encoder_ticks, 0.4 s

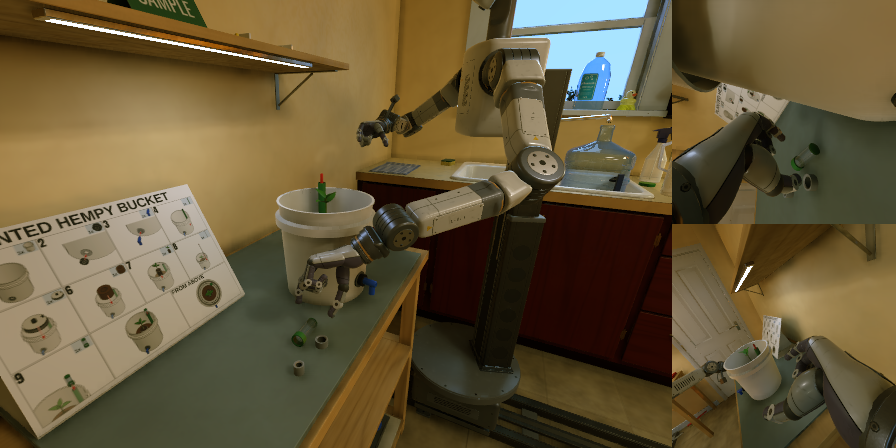R joints 46 45 -69 125 38 -24 85, 426 53 342, -18 87 -46, 94 29 18, 55, tips 15 -1 125, 15 94 125, 6 44 74, -10 40 66, -21 39 59. L joints 0 48 5 66 66 -25 -55, 523 647 80, 27 41 -87, -95 24 -18, 38, tips 15 -10 124, 15 -83 125, 6 -44 74, -10 -40 66, -21 -40 59. Torso joints 865. Base. Camera 419 1206 456, 11 -93 -34, -99 -11 1
2567,2560,1264,3475,2480,1780,3014,55,15,-1,125,15,94,125,6,44,74,-10,40,66,-21,39,59,2047,2592,2110,2798,2800,1765,1422,38,15,-10,124,15,-83,125,6,-44,74,-10,-40,66,-21,-40,59,865,0,0,2048

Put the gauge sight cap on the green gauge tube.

2567,2560,1265,3475,2479,1780,3015,55,15,-1,125,15,93,125,6,44,74,-10,40,66,-21,39,59,2080,2568,2073,2766,2733,1798,1408,38,15,-10,124,15,-84,125,6,-44,73,-10,-40,65,-21,-40,59,865,0,0,2048
